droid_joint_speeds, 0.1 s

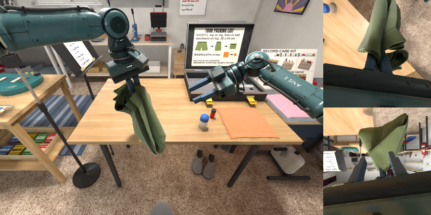R joints 73 43 -62 77 -55 73 -74, 545 -118 1074, -1 86 -52, -98 -11 -16, 52. L joints 114 26 -104 84 113 -79 -96, 520 84 1094, 8 -15 -98, -49 85 -17, 8. Torso joints 407. Base. Head 0 38. Camera 116 0 1347, 79 0 -62, 0 -100 0

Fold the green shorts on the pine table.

[-0.23, -0.24, 0.09, -0.31, 0.27, -0.18, 0.06, 0.53, 0.00, 0.00, 0.00, 0.00, 0.00, 0.00, 0.00, 0.96, 0.000, 0.000, 0.000, 0.00, 0.00, 0.00]
